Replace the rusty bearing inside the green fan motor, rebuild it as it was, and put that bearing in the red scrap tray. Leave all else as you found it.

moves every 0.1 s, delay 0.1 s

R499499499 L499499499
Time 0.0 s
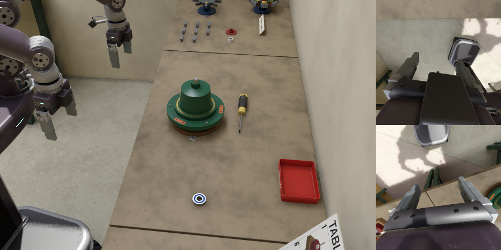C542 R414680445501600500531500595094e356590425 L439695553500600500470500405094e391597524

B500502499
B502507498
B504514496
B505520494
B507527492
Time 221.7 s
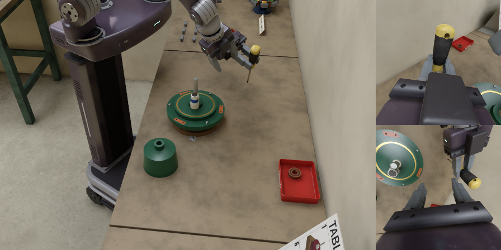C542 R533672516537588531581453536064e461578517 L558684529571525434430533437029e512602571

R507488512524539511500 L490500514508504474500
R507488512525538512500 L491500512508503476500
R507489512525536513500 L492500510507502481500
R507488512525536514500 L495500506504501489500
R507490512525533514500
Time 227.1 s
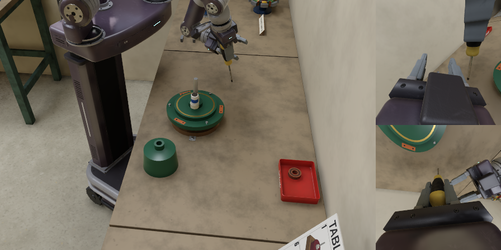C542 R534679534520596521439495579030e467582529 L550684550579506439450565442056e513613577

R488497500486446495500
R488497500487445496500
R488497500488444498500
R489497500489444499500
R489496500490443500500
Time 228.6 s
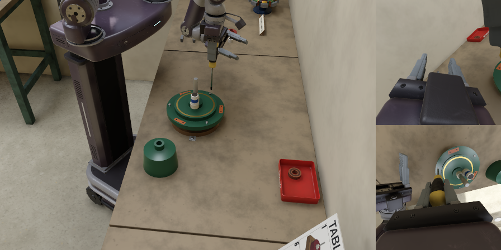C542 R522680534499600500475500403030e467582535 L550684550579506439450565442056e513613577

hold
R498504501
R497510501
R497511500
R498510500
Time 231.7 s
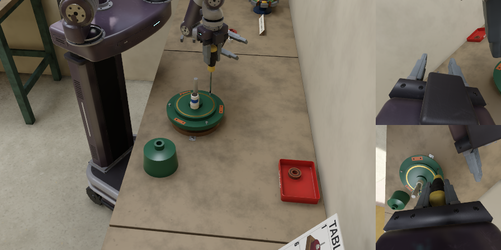C542 R522685534501600499596499529030e468583535 L550684550579506439450565442056e513613578

R498502500500554500500
R498499500499534500500
R498497500499509500500
R499497500500478500500
R498497500500454500500
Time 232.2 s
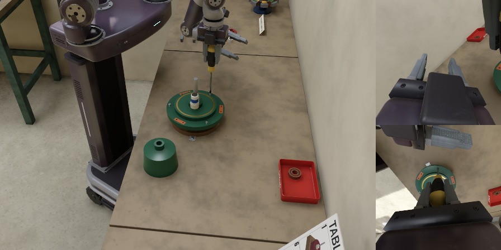C542 R522685534500600499596499474030e468583535 L550684550579506439450565442056e513613578

R498498500500444500500
R498499501500443500500
R499499501500444500500
R499499500500443500500
R499499499500443500500
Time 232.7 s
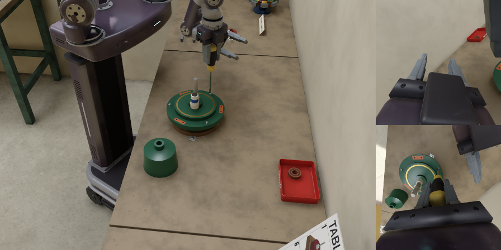C542 R521685534502600499571499570030e467583535 L550684550579506439450565442056e513613578

R499499500500442500500
R498499500500442500500
R498499500500442500500
R499499500500443500500
R499499500500443500500
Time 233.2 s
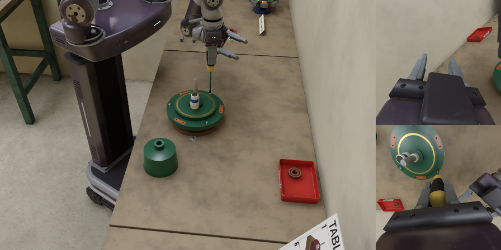C542 R521685534502600501470500596030e467583534 L550684550579506439450565442056e513613578

R499499499500442500500
R499499499500442500500
R499499500500443500500
R499499500500443500500
R499499500500443500500
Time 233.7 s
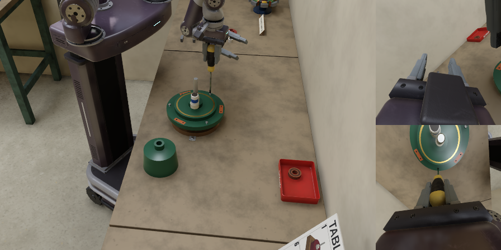C542 R521685534500600502402500518030e468583534 L550684550579506439450565442056e513613578

R499499500500443499500
R499499500500442499500
R498499500500442500500
R499499500500443500500
R499499500500447500500
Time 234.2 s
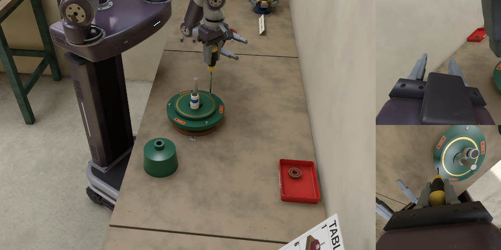C542 R521685534499600500439500421030e469583535 L550684550579506439450565442056e513613578

R499501500500467500500
R499504500500488500500
R498503500500498500500
R498502499
hold
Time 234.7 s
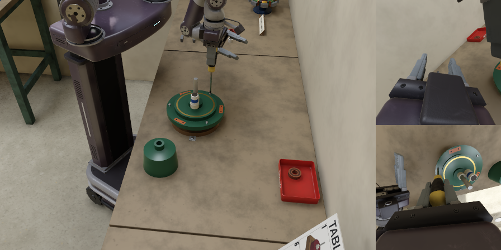C542 R522685534499600500475500403030e469584535 L550684550579506439450565442056e513613578

hold
R498502500499525500500
R498503500499549500500
R498503500500558500500
R498503500500558500500
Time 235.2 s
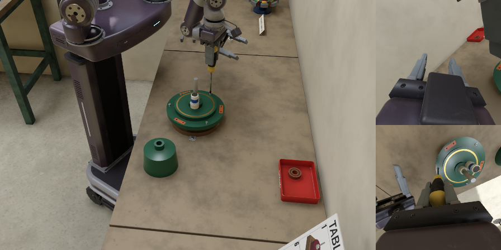C542 R522685534499600501435500424030e469584534 L550684550579506439450565442056e513613578

R498503500499558500500
R498503500499558500500
R498503500500559500500
R499503499500559500500
R499503500500559500500
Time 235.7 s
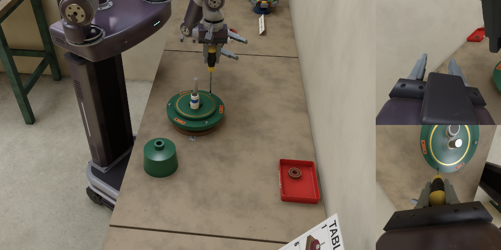C542 R521685534501600502403500523030e469583534 L550684550579506439450565442056e513613578

R499503500499559500500
R498503500499559500500
R498502500499558500500
R498502500500558500500
R499502499500559500500
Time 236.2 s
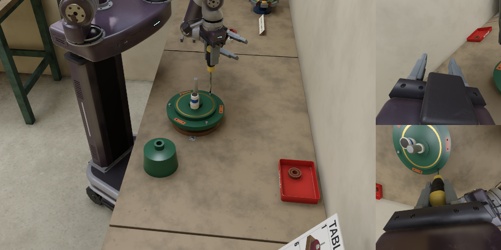C542 R521685534502600501475500597030e468583535 L550684550579506439450565442056e513613578

R499502499500559500500
R499502500499558500500
R498502500499559500500
R498502500500559500500
R498502499500559500500
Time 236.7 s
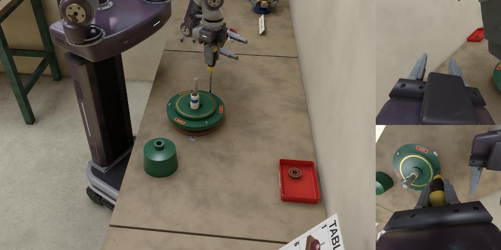C542 R522685534502600499574499567030e468583535 L550684550579506439450565442056e513613578

R498502500500559500500
R498502500499559500500
R499502500499554500500
R498499500500534500500
R498497500500509500500
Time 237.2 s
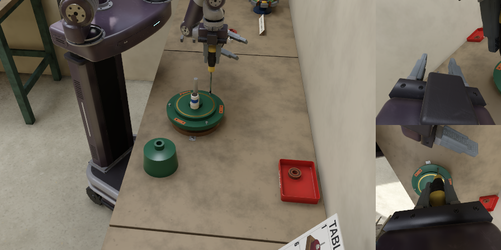C542 R522685534500600499596500472030e469583535 L550684550579506439450565442056e513613578

R498497500500479500500
R498497500500455500500
R498498500500445500500
R499499500500443500500
R499499500500443500500
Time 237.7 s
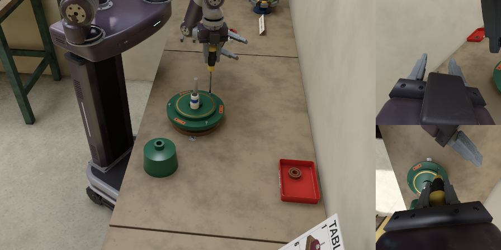C542 R521685534501600499594499534030e468582535 L550684550579506439450565442056e513613578

R499499500500443500500
R499499500500442500500
R498499500500443500500
R498499500500443500500
R499499500500443500500
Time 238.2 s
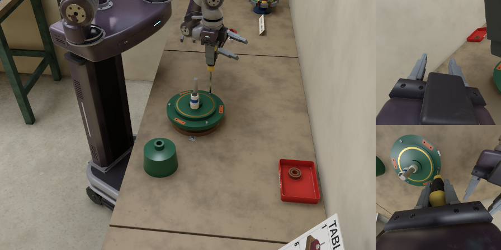C542 R521685534502600500513500599030e468582535 L550684550579506439450565442056e513613578

R499499500500443501500
R498499500500442500500
R499499500500442500500
R499499499500443500500
R499499499500443500500
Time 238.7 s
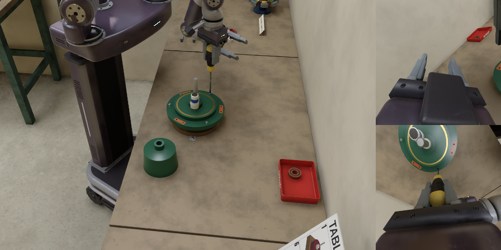C542 R521685534501600501418500558030e468582534 L550684550579506439450565442056e513613578

R499499500500443500500
R499499500500442500500
R499499500500442500500
R499499500500442500500
R499499500501443500500
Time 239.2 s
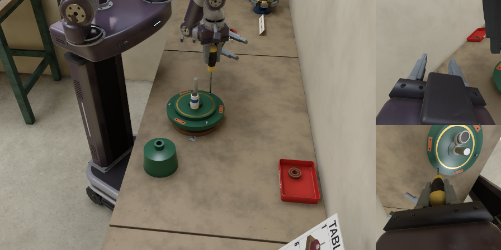C542 R522685534499600501411500454030e469583534 L550684550579506439450565442056e513613578

R499499500501442500500
R499500500500446499500
R498502500500467499500
R498504500500488500500
hold
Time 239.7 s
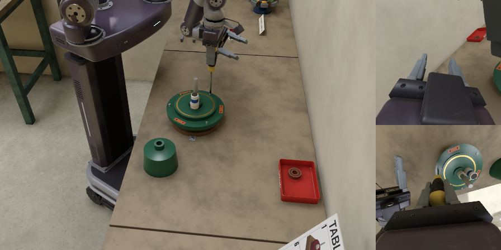C542 R521685534499600500474500403030e469583535 L550684550579506439450565442056e513613578

hold
R499502500500525500500
R499503500500549500500
R498503500499557500500
R498503500499558499500
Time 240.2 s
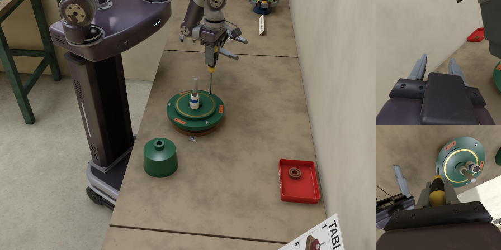C542 R522685534499600501435500424030e470583534 L550684550579506439450565442056e513613578

R498503500500559500500
R499503499500560500500
R499503500500559500500
R498503500499558500500
R498503500499559500500
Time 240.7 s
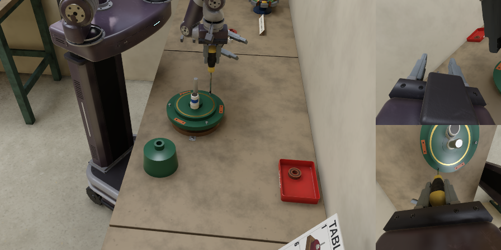C542 R521685534500600502403500522030e469583534 L550684550579506439450565442056e513613578

R499503500499559500500
R499503500500559500500
R499503499500558500500
R498503500500559500500
R498503500499558500500
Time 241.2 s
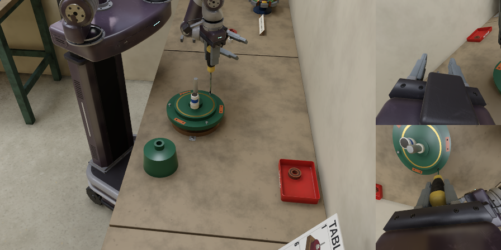C542 R522685534502600501475499597030e469582534 L550684550579506439450565442056e513613578

R498503500499559500500
R499502500500559500500
R499502499500559500500
R498502499500559500500
R498502500499558499500
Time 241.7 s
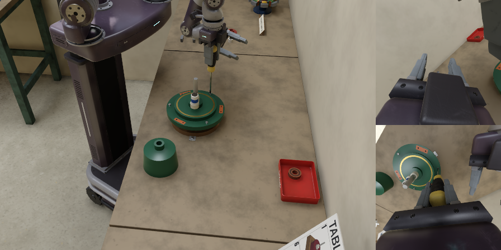C542 R522685534501600500575499567030e469583535 L550684550579506439450565442056e513613578

R498502500499559500500
R499502500500559500500
R499502499500555500500
R499499500500535500500
R498497500499509499500
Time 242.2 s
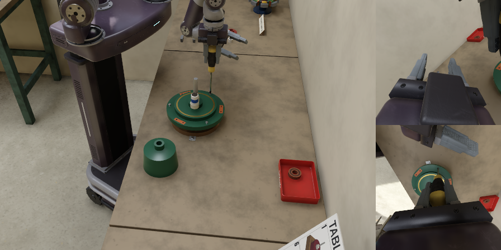C542 R522686534500600499596500472030e469583535 L550684550579506439450565442056e513613578

R498496500499479499500
R499497500500455500500
R499499501500445501500
R498499500500442500500
R498499500500443500500
